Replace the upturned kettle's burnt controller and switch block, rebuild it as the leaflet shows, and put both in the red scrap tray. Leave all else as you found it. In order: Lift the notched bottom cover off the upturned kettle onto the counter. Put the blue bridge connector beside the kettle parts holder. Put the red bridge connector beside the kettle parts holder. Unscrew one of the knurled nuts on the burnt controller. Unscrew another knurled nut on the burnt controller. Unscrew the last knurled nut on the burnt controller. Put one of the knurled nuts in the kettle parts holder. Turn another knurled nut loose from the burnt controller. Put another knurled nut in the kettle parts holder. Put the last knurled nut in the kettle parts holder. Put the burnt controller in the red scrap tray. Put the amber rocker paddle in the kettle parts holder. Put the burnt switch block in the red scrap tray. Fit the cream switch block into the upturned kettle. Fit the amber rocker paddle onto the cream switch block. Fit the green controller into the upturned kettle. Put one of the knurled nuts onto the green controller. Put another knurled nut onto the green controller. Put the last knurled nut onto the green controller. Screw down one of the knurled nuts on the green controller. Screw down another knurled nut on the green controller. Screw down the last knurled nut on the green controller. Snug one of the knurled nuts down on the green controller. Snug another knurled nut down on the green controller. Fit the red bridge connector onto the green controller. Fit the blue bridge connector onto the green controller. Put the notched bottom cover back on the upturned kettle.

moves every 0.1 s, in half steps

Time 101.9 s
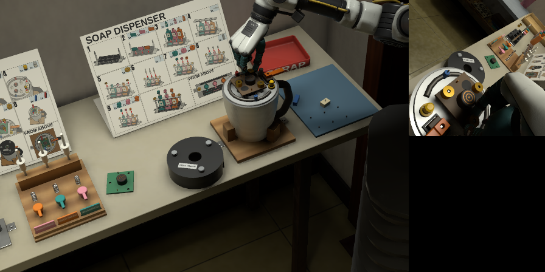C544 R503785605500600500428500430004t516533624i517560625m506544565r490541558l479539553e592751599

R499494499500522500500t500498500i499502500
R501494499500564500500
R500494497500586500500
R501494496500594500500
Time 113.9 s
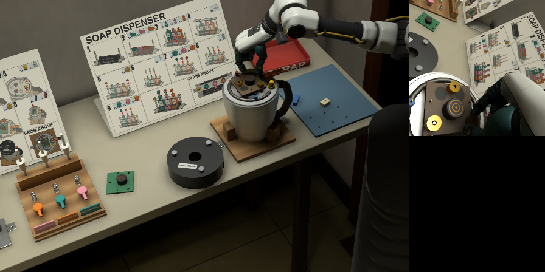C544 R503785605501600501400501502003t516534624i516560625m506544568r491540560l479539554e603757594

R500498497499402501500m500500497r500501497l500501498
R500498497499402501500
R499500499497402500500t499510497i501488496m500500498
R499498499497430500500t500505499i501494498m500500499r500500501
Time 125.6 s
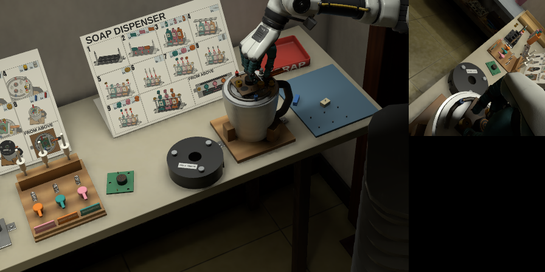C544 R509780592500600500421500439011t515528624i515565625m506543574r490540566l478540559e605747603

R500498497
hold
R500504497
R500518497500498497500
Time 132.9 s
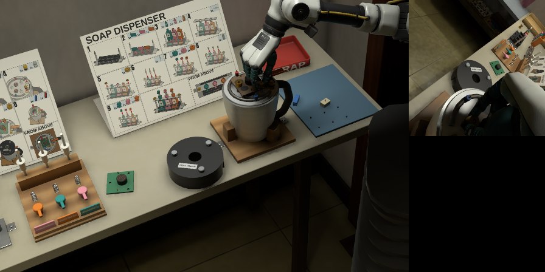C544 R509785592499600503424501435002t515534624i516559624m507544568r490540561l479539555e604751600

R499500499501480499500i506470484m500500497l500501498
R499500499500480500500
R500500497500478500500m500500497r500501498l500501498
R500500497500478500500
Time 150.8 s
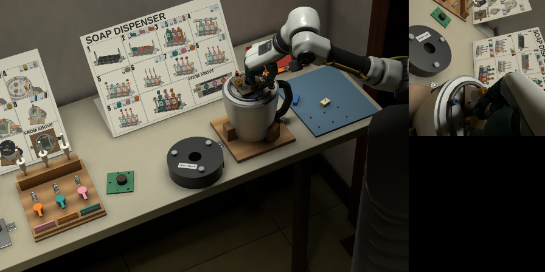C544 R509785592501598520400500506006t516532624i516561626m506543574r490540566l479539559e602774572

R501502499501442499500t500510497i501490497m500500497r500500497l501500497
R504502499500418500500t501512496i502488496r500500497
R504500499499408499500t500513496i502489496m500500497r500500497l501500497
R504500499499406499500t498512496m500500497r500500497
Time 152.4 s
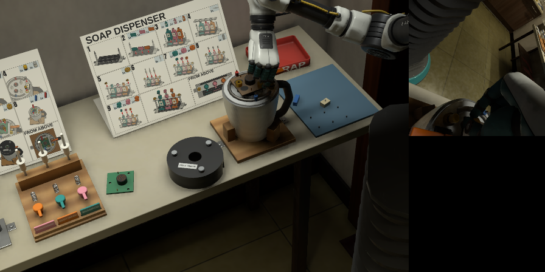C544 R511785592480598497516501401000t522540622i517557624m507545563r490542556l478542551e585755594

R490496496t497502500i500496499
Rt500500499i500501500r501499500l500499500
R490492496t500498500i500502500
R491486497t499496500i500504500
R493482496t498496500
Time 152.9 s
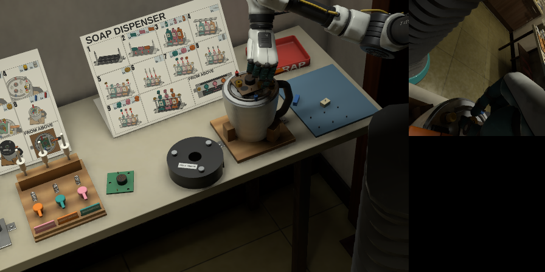C544 R510785592480598497516500401000t524538622i517561625m507545563r491541556l478541551e585755594

R496480496500502500500t498499500i500500499
R499490496499524496500t498500500i500499500
R499502496500554492500t498499500i499500500m500500502r500500502l501500501
R500508497500576486500t496495502i499503501m500499505r500498503l501498503
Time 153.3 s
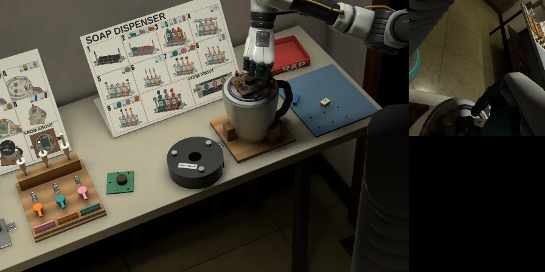C544 R509784592484599502492500400002t521536622i516561624m507545564r491541557l478541552e588754596

R499502496497582486500t495494502m500499504r499499506l501499505
R499500496494584486500t495494502
R497498497493582487500t497496501i500501500m500500502l500500503
R497496497491582489500t499498500r500500502
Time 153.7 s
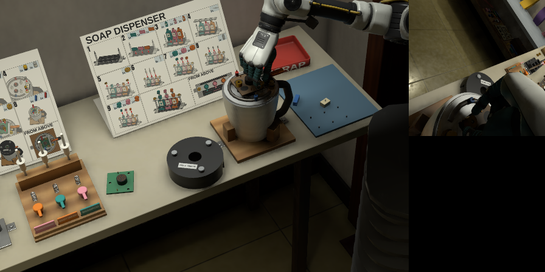C544 R509784592496600504438501422010t516529624i516564625m507544568r490540562l479539556e599751599

R497496497490582490500t499499500i499501500m500500502r500500502l500500502
R497500497491560494500t499499500m500500502r500500502
R499506499496528499500i499501500r500500502l500500502
R499506499m499500502r500500502
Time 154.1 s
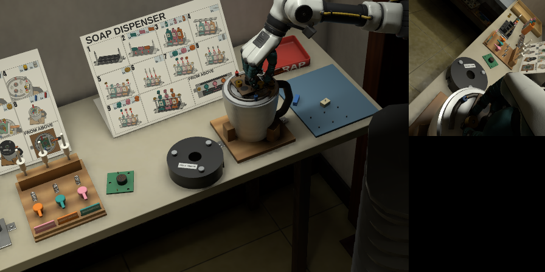C544 R509785592500600499415500447011t516528624i515565625m507544570r490540565l478539558e606750601

R499504499501500499500t499502500i500499500m499500505l501500501
R497502497503500497500t499505500i500496500
Rm500500503
Rt500501500i500496500
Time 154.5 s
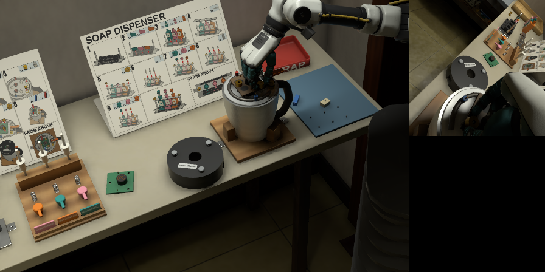C544 R509785592501600501415501447008t515530625i515563625m506543574r490540566l479539559e605751599

Rt501503499i501498499
Rt501508498i501494498m500500497r500500498l500500499
Rt502513496i502490496r500500497l500500497
Rt501513496i501490497m500500497
Rt501513496i501490497m500500497r500500497
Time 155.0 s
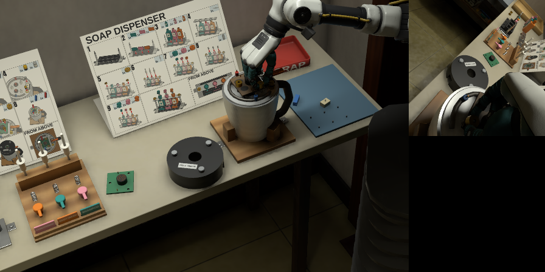C544 R509785592501600501415502447004t515532624i516560624m506543571r490540563l479539557e605751599

R500498497m500500497r500500497l501501498
Rm500500497l501501498
Rm500500497r500500497l500501498
hold
Rm500500497r500501497l500500498
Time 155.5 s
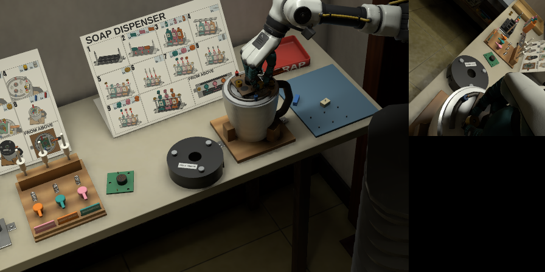C544 R509785592502600500415502447004t515533624i516560624m506544567r490540559l479541554e605751600

Rt502518494i502485495m500500497l500501498
Rt504529487i505475488
R499498499500498500500t505533484i506471485m500501498r500501499l500501499
R499498499500490500500t505534484i506470485l500500499
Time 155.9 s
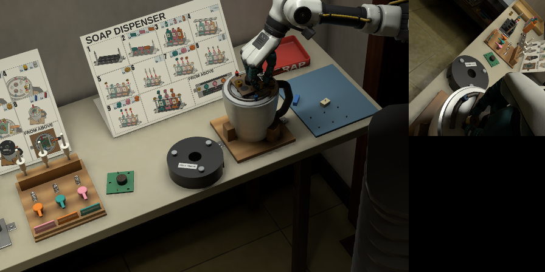C544 R509785592502600500415501447003t515534624i516559624m507544564r490541557l478542552e605751600

R499498499500484500500t505533485i506471486m500501499r499501499l500500499
R499498499500480500500t503525490i504478491m500501499r499501498
R499498499500480500500t503519493i503484494m500501499l500501499
R499500496500480500500t502520493i503483493m500500499r500501499
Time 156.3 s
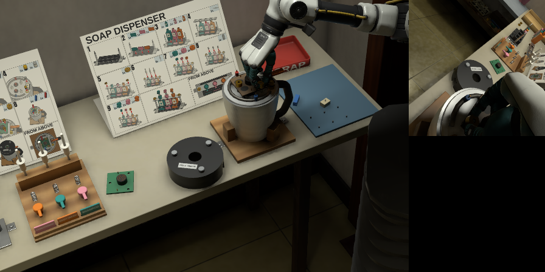C544 R509785592501600500423501436004t516534624i516559624m507545563r490542556l478542551e603751600

R499500496500480500500t502521492i503481492
R499500496500480500500t501524490i503479490
R500500497501480499500t502528488i505476489
R500500497501478499500t502531486i506473487
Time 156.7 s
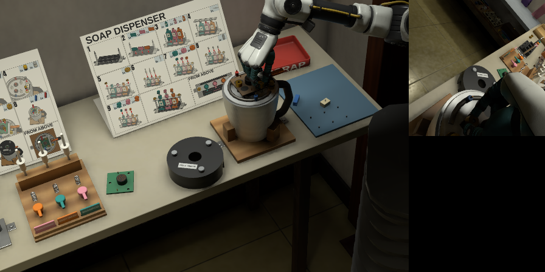C544 R509785592501600501432501426003t517534624i516559624m507545562r490543556l478543550e599752598

R500500497500478500500t501533484i506471485
R501500496500480500500
R501500496500480500500i506471485
R501500496500480500500
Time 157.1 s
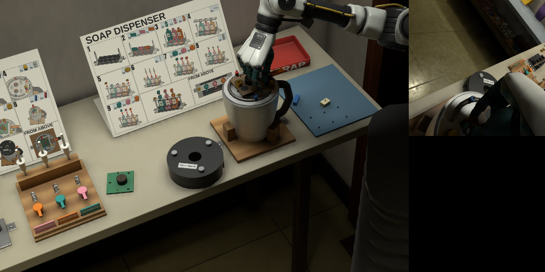C544 R509785592501600501444501417003t519534624i516559624m507545562r490543556l478543550e595754597

R501500496500480500500
R501500496500478497500
R501498496500478497500t497532485i506470484
R501500496500478500500
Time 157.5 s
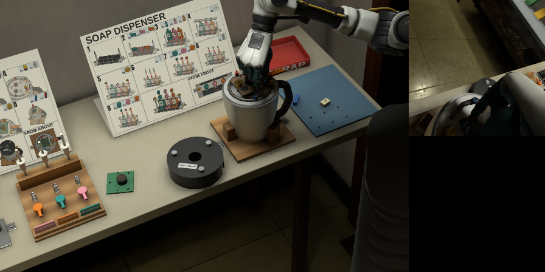C544 R509785592501600501456501410003t521534623i516559624m507545562r490543556l478543550e590755595

R503500494500480500500
R503498494500480500500t494532485
R503498494501478499500
R501500496501478499500
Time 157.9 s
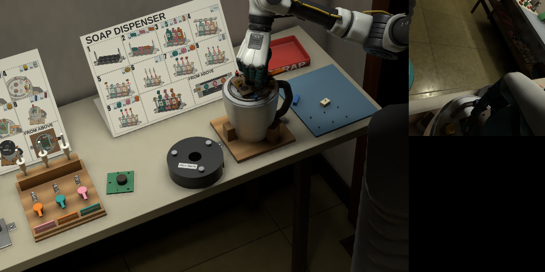C544 R509785592501600501469501405002t520535623i516558624m507545562r490543556l478543550e586756593

R497498497500482500500
hold
R492498500500496500500
hold
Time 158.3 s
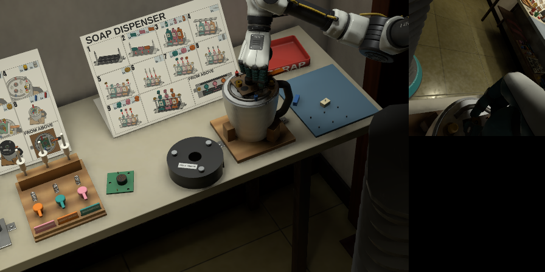C544 R510786592501600501477501403000t518536623i517558624m507545562r490543556l478543550e583756592

R491498497501500501500t496530485
hold
hold
Rt497527487i505474486
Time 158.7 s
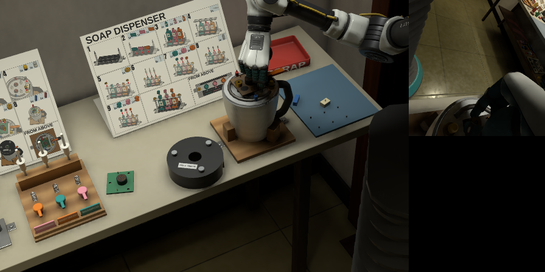C544 R510786592501600501478502403000t518536623i517557624m507545562r490543556l478543550e583756592

R491494497500506503500t498513495i502487495
R493490499500534506500t500499500i500501500
R494488500503566508500t500498500i500503500
R497488500504584510500t500497500i500504500
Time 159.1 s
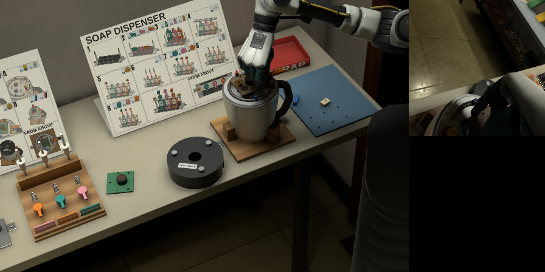C544 R509785592499600503450502413006t519532624i516561624m507545562r490543556l478543550e592754596

R500490497504582510500
R500498494501554507500
R499504493501522504500i500499500
R496506496
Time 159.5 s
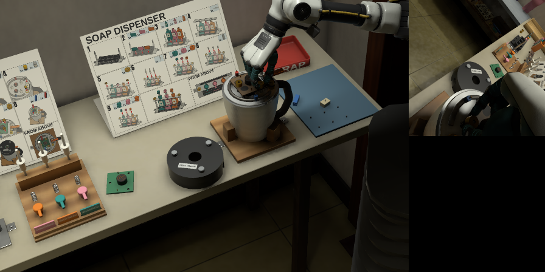C544 R509785592496600505426500433007t518531624i516562624m507545562r490543556l478543550e605750600

R496504499501500499500t497502501i499501502m500498512r500497511l501497509
Rt497498501i499500502
R499498499501500499500i499499501
Rt499504498i500499499r500500502
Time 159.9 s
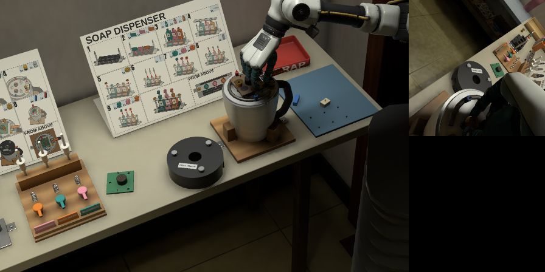C544 R509785592497600506426501433008t516529625i516561625m507543574r490540566l479539559e604751600

Rt500513497i501491497m500501498r500501498l500500498
Rt501517495i502487495m500500497r500500497l501500497
Ri502488496m500500497r500500497
R500500497m500500497r500500497l501501498
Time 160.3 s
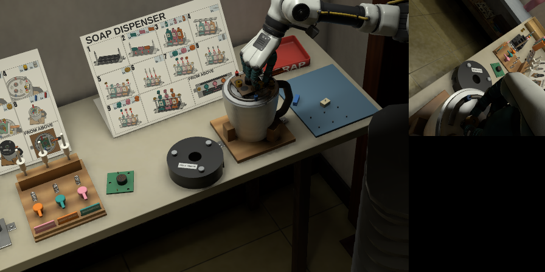C544 R509785592497600506426501433004t516533624i516559625m507543571r490540563l479540557e604751600

Rm500500497r500500497l500500498
Rm500500497r500500497l500500498
Rm500500497r500500497l500500498
hold
Rt502524492i503480492m500500497r500501498l500501498
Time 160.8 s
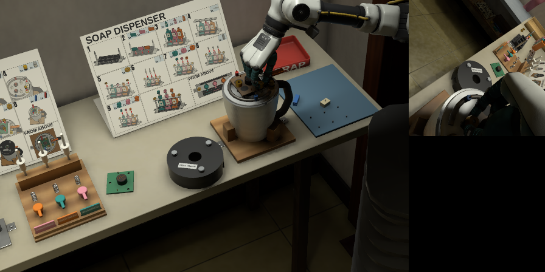C544 R509785592497600506426501433004t516533624i516559625m507544567r490540559l479540554e604751600

Rt504534484i506470484r500501498
R500500497500496500500t504535484i506469484m500500497l500501498
R499500499500488500500t504535483m500501498r500501498
R499500499500482500500l500501499
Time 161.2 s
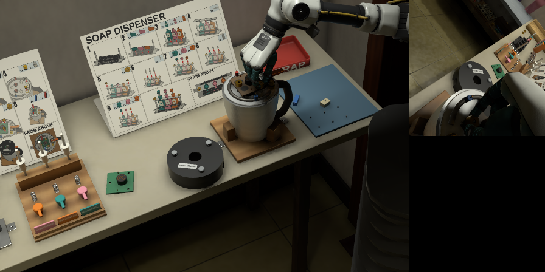C544 R509785592496600505428501430003t515534624i516559624m507544564r490541557l478541552e604751600

R499500499500480500500r500501499
R500500497501480499500
R499500496501480499500r499502499
R499500496500478500500
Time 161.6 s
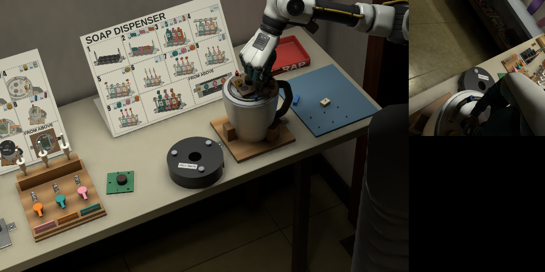C544 R509785592496600506438502421003t517534624i516559624m507545563r490542556l478542551e601752599

R500500497500478500500
R500500497500478500500
R500500497500480500500
R501500496499480499500
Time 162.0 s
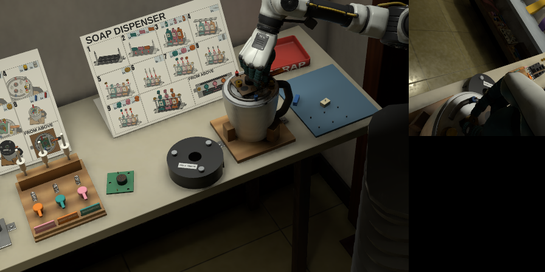C544 R509785592494600505450501413002t520535624i516559625m507545563r489543556l478542551e597753598

R501500496500478497500t499533484i507468483m500500499
R501500496501478499500
R501500496500478500500
R501500496500478500500t496533484
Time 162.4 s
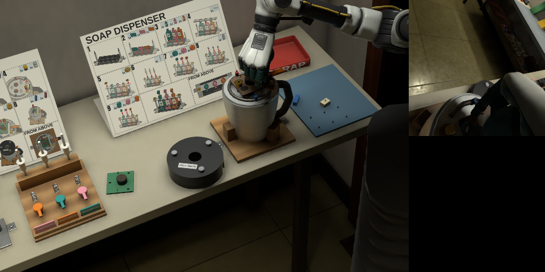C544 R509785592494600504463502407002t521535624i516559625m507545562r489543556l478542551e592754596

R501500496500478500500
R501500496500478500500
R500500497500480500500
R496500499500480500500
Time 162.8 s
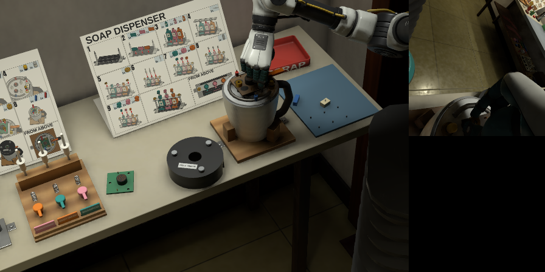C544 R510785592494600503477501403000t519536624i516558624m507545562r489543556l478542551e588755594

R493500499500480500500
R493498499500478500500t497531485
R493498499500478500500
R493500499500484500500
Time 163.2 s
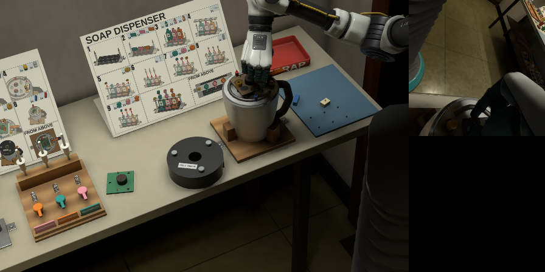C544 R510785592494600502491501400000t520536623i516558624m507545562r489543556l478542551e584756592

R493500499500492500500
hold
Rt494530485i506469483
hold
Rt496523490i505475488
R491498497t498508497i502491497
